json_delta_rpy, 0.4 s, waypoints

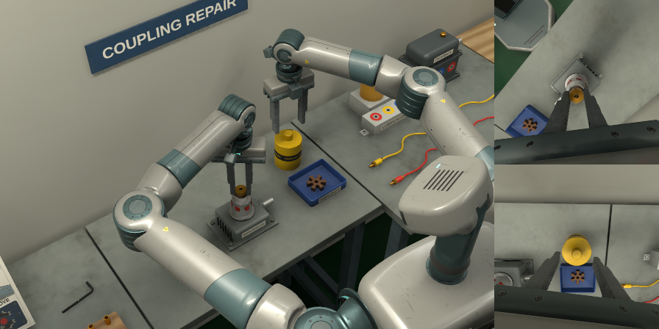R 773 -104 154, 0 -1 -100, 0 -100 1, 70. L 630 118 144, 0 0 -100, 51 86 0, 29. Base. Camera -373 579 1394, 62 -30 -72, -46 -89 -3

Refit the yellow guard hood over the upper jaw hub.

{"right": {"position": {"x": -0.1, "y": 0.1, "z": 0.2}}, "left": {"position": {"x": -0.9, "y": -0.3, "z": 0.0}, "rotation": {"roll": 0.0, "pitch": 0.0, "yaw": -18.7}, "grip": 0.00}}
